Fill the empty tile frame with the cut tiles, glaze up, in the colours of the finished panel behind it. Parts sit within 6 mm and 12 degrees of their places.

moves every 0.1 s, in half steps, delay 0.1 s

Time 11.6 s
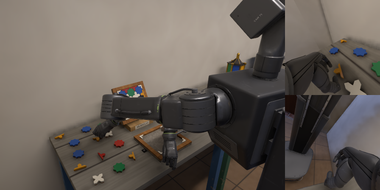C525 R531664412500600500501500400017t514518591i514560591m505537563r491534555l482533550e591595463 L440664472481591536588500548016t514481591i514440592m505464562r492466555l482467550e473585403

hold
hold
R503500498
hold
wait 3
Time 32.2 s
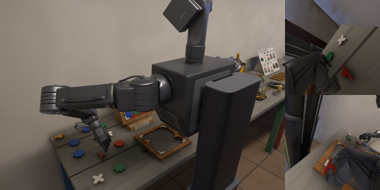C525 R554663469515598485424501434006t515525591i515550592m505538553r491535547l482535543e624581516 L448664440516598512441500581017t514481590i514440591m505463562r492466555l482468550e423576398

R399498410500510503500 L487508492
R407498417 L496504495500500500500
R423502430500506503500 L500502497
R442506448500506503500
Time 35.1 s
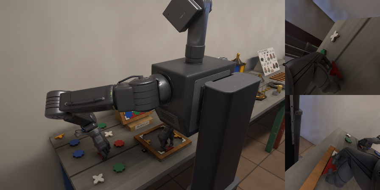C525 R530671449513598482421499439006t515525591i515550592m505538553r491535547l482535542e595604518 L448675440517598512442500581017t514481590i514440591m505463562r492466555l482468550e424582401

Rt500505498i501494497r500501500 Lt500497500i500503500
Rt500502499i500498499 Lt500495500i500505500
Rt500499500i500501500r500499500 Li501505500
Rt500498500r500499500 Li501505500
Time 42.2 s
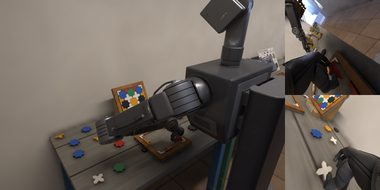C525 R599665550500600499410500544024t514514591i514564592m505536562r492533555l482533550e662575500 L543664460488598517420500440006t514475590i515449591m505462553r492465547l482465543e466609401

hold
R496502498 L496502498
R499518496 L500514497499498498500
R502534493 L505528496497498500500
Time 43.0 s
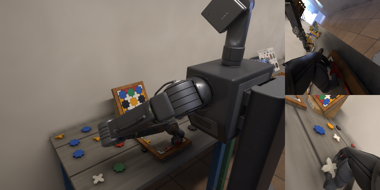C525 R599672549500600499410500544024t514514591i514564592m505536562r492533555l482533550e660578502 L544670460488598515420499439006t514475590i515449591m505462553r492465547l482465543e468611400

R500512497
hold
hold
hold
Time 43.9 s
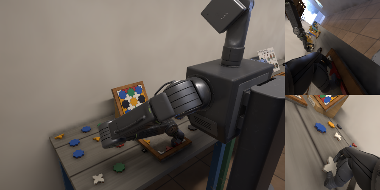C525 R599675549500600500410500544018t514518591i514560592m505536562r492533555l482533550e659580502 L543672460488598515420499439007t513475590i515448592m505462553r492465547l482465543e469612400

Rt501502500i501495500 Lt500503500i500497500
Rt500500499i500499499 Lt500506500i499492500m500500501r500500501l500500501
Rt500503499i500497498m500500499r500501499l500500499 Lt499510501i498486499m500501505l501502502
Rt500506498i501495497m500500497r500500497l500500498 Li498487499m500500505r500501505l500501504
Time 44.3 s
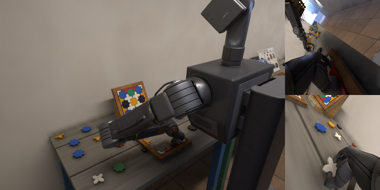C525 R599675549500600500410500544016t514518591i514557592m505536562r492533555l482533550e659580502 L544672460488598515420499439015t513481590i514443592m505462554r492465548l482466544e469612400

Ri501494497 Lt500505500i499494500m500500505r500501504l500501503
R498496497t500507498i501492497m500500497l500500498 L498496497t500500499i500500501m500500505
R498484497m500500497r500500498l501500498 L498486497i500502500r500500502l500500501
R498470494t500504498i501494498r500500498 L498472497t500499500l500500501
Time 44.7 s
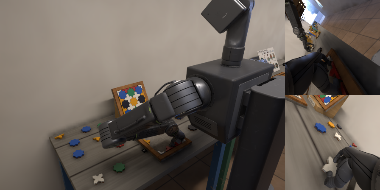C525 R599674549500600500410500544015t514519591i514557591m505536558r492533552l482533548e658580502 L543672459488598515420499439025t513487590i513434592m505463561r492466552l482467547e469612400

R491458484500498500500t500502499i501496499m500500497r500500498l500500498 L487460489r500500502l500500501
R481450471500496500500r500501498 L470454480499502498500r500500502l500500501
R463450450500494500500i501495499m500501499l500501499 L446464463496504498500l501500501
R448454429500492500500 L423478450496506498500l501500502
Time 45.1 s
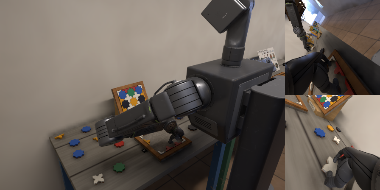C525 R597668547500600500410500543015t514519591i515558592m505537555r492534550l482533545e661577501 L541665458488598515420500440024t513486591i513435591m505463562r492466554l482467548e466609398

R435468411500490500500t500503498r499501500 L402490438494508499500r500500501
R427482400500490500500t500504498i501494497r499501499l500500499 L389496430493510498500
R420492395500490500500i501493497m500500499 L384498427493510498500e455402412
R419496393500488500500t500505498i501492497m500500498r500501498l500500498 L383500425492510496500
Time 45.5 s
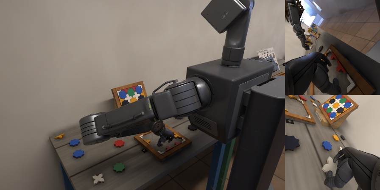C525 R586663533500600500407500538015t514519591i515558592m505537555r491535549l482534545e663575500 L524663448490599512417499444024t513486591i513435591m505463562r492466556l482467550e457597386

R419498393500488500500t500506498 L380500424492510496500
R421498392498488501500l500501499 L378500426492508496500
R422498394498490501500r500501499e458536524 L378500426493508498500e501440407
R422498394500488503500 L379500427493508498500e513464403
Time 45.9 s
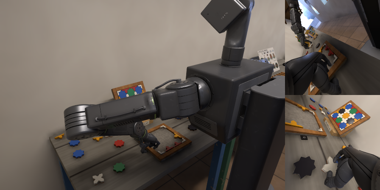C525 R573663515501600500405501531015t514519591i514557592m505537553r492536548l482535543e659579502 L504664435493599509414498449024t513486591i513435591m505463562r492466556l482467550e452581371

R422500394501488502500 L381498426495510496500e520474409
R422500394500488500500 L383498425494510495500
R422500394500488500500 L381498423494512495500
R422498394498488501500 L381500423494512495500
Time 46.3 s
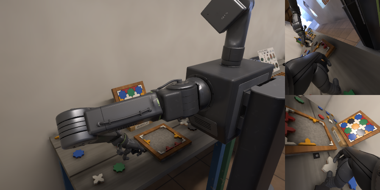C525 R559663497501600500403500525015t514519591i514557592m505537553r492536547l482535543e650586506 L484663423495600506412499453024t513486591i513435591m505463562r492466556l482467550e455575355

R422498394498488501500 L381500423492512496500
R425498394498488501500e404564508 L383500425492510496500
R429498403501490502500e405560503 L390498432493510498500
R439500413500492500500e409552498 L403500440495508496500
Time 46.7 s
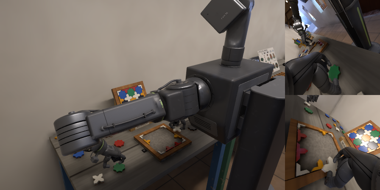C525 R546663480500600500402500518015t514519591i514557592m505537553r492536547l482535543e636597509 L464664410498600503409500459024t513486591i513435591m505463562r492466556l482467550e458573348

R453502433500492500500 L426504453496506498500
R467506452 L448508464496504498500
R481508471t500504498i501494497 L469510478
R494508485t500502498i501495498 L484508489
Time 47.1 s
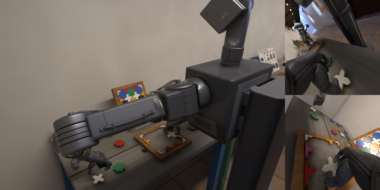C525 R537664469500600500401500514015t514519591i514557592m505537553r492536547l482535543e623605508 L451664403501600501408501462024t513486591i513435591m505463562r492466556l482467550e458573348

R500506493m500500501r500499501l501499501 L495506496498502501500
Rt500502499m500500502r500499502 L502502499
R502500499l500499502
hold
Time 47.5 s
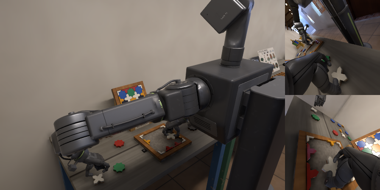C525 R536665467500600500401500514015t514519591i514558592m505537555r492535549l482534544e621607507 L450666402500600500407500463024t513486591i513435591m505463562r492466556l482467550e457574349

hold
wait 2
R505500504t500503498 L504498502
hold
Ri501494498l501500499
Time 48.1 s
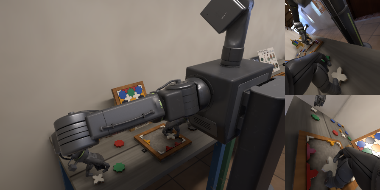C525 R536665468500600500401500514015t514519591i514558592m505537555r492535549l481534545e621607507 L450666402500600500407500463024t513486591i513435591m505463562r492466556l482467550e457574349

Rm500500499r500500499
hold
Rl500501499
Rt500504498
R503504500501498502500m500500499 L503506500
R500516503500496503500i501493497r500501499 L500522503
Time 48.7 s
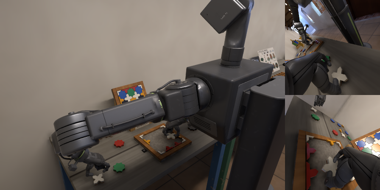C525 R537665468500600500401500514015t514520591i515558592m505537554r492535548l482535544e621607508 L450666402500600500407500463024t513486591i513435591m505463562r492466556l482467550e457574349

R498526504500494503500 L498536504
R498528504 L498540504
R500526503m500500499l500500499 L500534503
R500518500t500505498 L501526502
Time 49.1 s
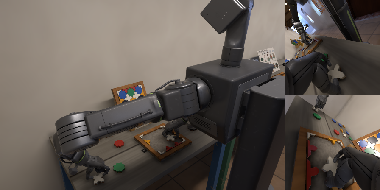C525 R536670469499600500401499511015t514520591i514558592m505537553r492536548l482535543e621608507 L449672403501600500407501463024t513486591i513435591m505463562r492466556l482467550e456577353

R502512499 L504516499
R502506499r500500499 L504508499
Ri501492497
hold
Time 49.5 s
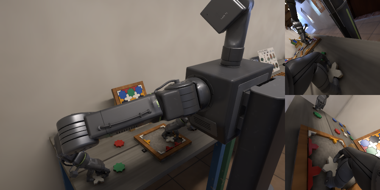C525 R536671468499600500401499511015t514520591i514558592m505537553r492536547l482535543e621609506 L450674403500600500407500463024t513486591i513435591m505463562r492466556l482467550e456578354

hold
Rt500504498i501494497 Lt500498500i500502500
Rt500502499i501497499 Lt501495500i501505501
Rt500499500i500501500
Rt500498500 Li501505500
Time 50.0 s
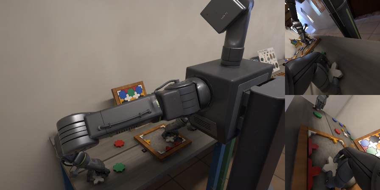C525 R536671469499600500401499511015t514520591i514558592m505537553r492536547l482535542e621609506 L450675403500600500407500463021t513484591i514437591m505463562r492466556l482467550e456578354

Rt500497500i500502500 Li500505500
Rt500497500i500503500 Lt500499500i500505500
Rt499496500i499504500 Lt500501500i500501500
Rt499498500i499504500m500499504r500499504l501498502 Lt500498499i501502498m500500499r500500499l500500499
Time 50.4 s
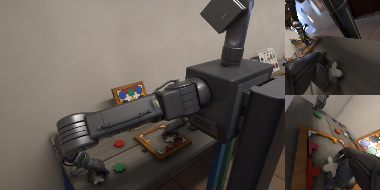C525 R536671469499600500401499511019t514517591i514560592m505537553r492536547l482535542e621609506 L450674403500600500407500463016t514482591i514443592m505463562r492466556l482467550e456578354

Rm500499506r500499503l500499504 Lt500495498i501505497m500500497r500500497l500500498
Rt500501500m500499506r500498506l500499503
R503498500m500500505r500500503l500500505 L502496499t501494498i501507498m500500497l501500498
R503486500i500500499m500500504r500500503 L503486500t500495498i501506498m500500497r500500498l501500498
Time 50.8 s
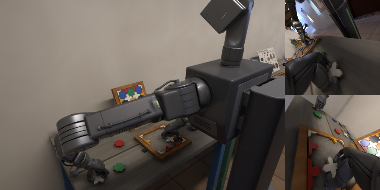C525 R536671469499600500401499511022t513515591i513564592m505536559r492534552l482533546e621609506 L450675403500600500407500463015t514481591i514442591m505463559r492466553l482467548e456578354

R504474502r500500502 L503472500t500498499i501504499r500500498
R508460511 L514458509498496501500m500500497r500500498l500500498
R516454528r500500501 L527450520500490500500r500499498
R528464554500500497500r500500501l500500501e532446526 L550450535500482500500m500500499l500499499
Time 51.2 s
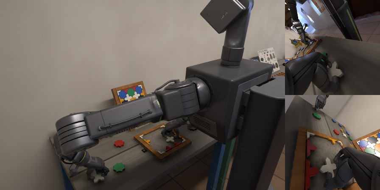C525 R536668469499600500401499511022t513515591i513564591m505536562r492534554l482533549e622607507 L450671403500600500407500462015t514481591i515442592m505463556r492466551l483467546e456577352

R538478579498500494500 L570454551500474500500e508478474
R546490600498500491500 L589468564500466500500e503484488
R553494615498500491500r500499501 L599482574500460500500t500497498i500505498r499499499
R556496623500502490500 L607494578502458499500t500496498i501506498m500500499l500500499
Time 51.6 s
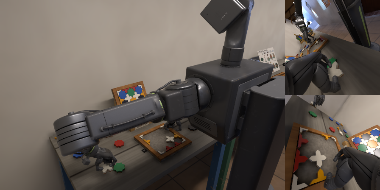C525 R541663481502600499401502511022t513516591i513564591m505536562r492534555l482533550e629597511 L460664411499600499413499450015t514481591i515442592m505463555r492466550l482466545e457573348

R558496626500502490500 L609498581503456500500t500495498i501507497r500499498
R556496627498502491500 L611498580503456500500i501508497m500499498r500499498l500499499
R558498626 L611498580503456500500t500494498l500499499
R558498626499502496500 L612498581503456498500
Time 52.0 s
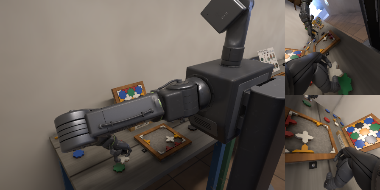C525 R551663502508600499401508512022t513516591i513564591m505536562r492533556l482533550e638586512 L477663424498600498428498430015t514480591i514442592m506463554r492464548l482466544e456574352

R558498626 L615498582503458498500l500500499
R558498626503502500500 L615498582503458498500
R558498626502502503500 L613498583504456499500
R560498625502500506500 L609498584506454501500
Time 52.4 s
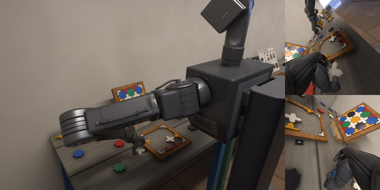C525 R561663523509600498401510512022t513516591i513564591m505536562r492533556l482533550e643580512 L496664437499600498447497415015t514480591i514442592m505462553r492464547l482465543e453580363

R560498625502500509500 L609496584506454501500
R558500623503500510500 L601496580504456499500
R558500623503502510500 L591498570504460499500
R554500614503502510500 L572502554503468500500
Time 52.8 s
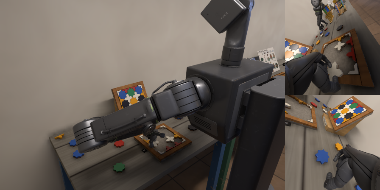C525 R570663545505600498401506513022t513516591i513564591m505536562r492533556l482533550e645580511 L514663451499600499470498405015t514480591i514442592m505462553r492464547l482465543e457598377

R547498602503500508500e473524507 L553506538503478500500e534552557
R537502577504500505500e468520511 L533508521
R526506555502500503500 L516510508500494500500t499496498i501506498
R515508531 L507508502t499498499i501504499
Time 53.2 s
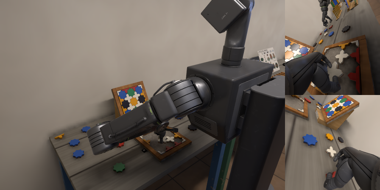C525 R579664563500600499401501513022t513516591i513564591m505536562r492533556l482533550e642584511 L524664459500600500484499401015t514480591i514442592m505462553r492464547l482465543e463608387

R507508517 L502504499500498500500m500501501r500500501l500500501
R505506506 Lm500501502l501501502
Lr500501502
hold
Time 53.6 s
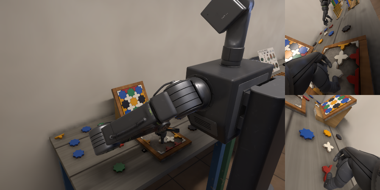C525 R581665568500600499401500514022t513516591i513564591m505536562r492533556l482533550e639586512 L525665459500600499486499401015t514480591i515442592m506463554r492464548l482465544e464609388

hold
Li500505498
hold
R498496497 Lt500497498
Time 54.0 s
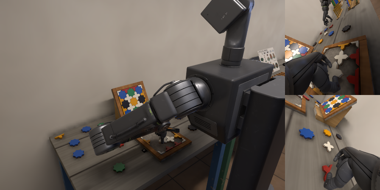C525 R581666568500600500401500514022t513516591i513564591m505536562r492533556l482533550e639586512 L525665459500600499486499401015t513481591i514442592m505463555r492465550l482466545e464609388

R496496495 L496500495t500498499
Lm500500501
hold
R499498496 Li501504499
